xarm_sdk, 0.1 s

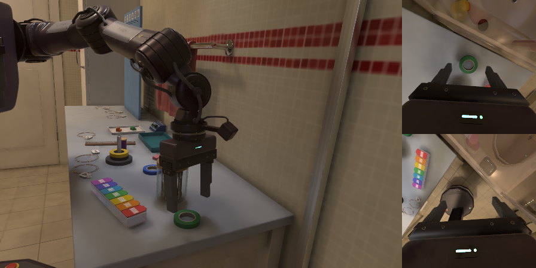R 418 -218 244, 0 0 -100, 0 -100 0, 110. L 661 17 55, 9 -5 -99, -46 -89 0, 81. Base. Camera 791 -435 316, -24 93 -26, 96 27 8
right.set_servo_cartesian([418.2, -218.3, 243.8, -179.9, 0.1, 0.0])
right.set_gripper_position(850)
left.set_servo_cartesian([660.7, 16.5, 55.2, 179.9, -6.2, -27.3])
left.set_gripper_position(629)
base.move(0.0, 0.0, 0.0)

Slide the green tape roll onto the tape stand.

right.set_servo_cartesian([418.1, -218.3, 243.9, -180.0, 0.0, 0.0])
left.set_servo_cartesian([659.9, 16.9, 50.1, 179.8, -6.2, -27.3])
base.move(-0.1, -0.1, 0.0)
